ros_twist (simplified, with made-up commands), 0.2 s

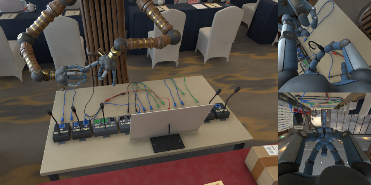R 522 -183 208, -1 99 -12, -71 8 70, 38, tips 0 -29 179, 29 0 179, 0 28 179, -28 0 179. L 523 -90 180, 1 -57 -82, -100 -1 0, 4, tips 0 11 162, 126 0 173, -1 -13 162, -121 0 176. Base. Camera 1773 -47 965, -79 15 -60, 19 98 0

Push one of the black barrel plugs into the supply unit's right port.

right_twist: {linear: {x: 0.000, y: 0.000, z: 0.000}, angular: {x: 0.00, y: 0.00, z: 0.00}}
right_gripper: {position: 0.038}
right_thumb: {thumb_x: 0.000, thumb_y: 0.000, thumb_z: 0.000}
right_index: {index_x: 0.000, index_y: 0.000, index_z: 0.000}
right_middle: {middle_x: 0.000, middle_y: 0.000, middle_z: 0.000}
right_ring: {ring_x: 0.000, ring_y: 0.000, ring_z: 0.000}
left_twist: {linear: {x: 0.000, y: 0.000, z: 0.000}, angular: {x: 0.00, y: 0.00, z: 0.00}}
left_gripper: {position: 0.000}
left_thumb: {thumb_x: 0.000, thumb_y: 0.000, thumb_z: 0.000}
left_index: {index_x: 0.000, index_y: 0.000, index_z: 0.000}
left_middle: {middle_x: 0.000, middle_y: 0.000, middle_z: 0.000}
left_ring: {ring_x: 0.000, ring_y: 0.000, ring_z: 0.000}
cmd_vel: {linear: {x: 0.000, y: 0.000}, angular: {z: 0.00}}
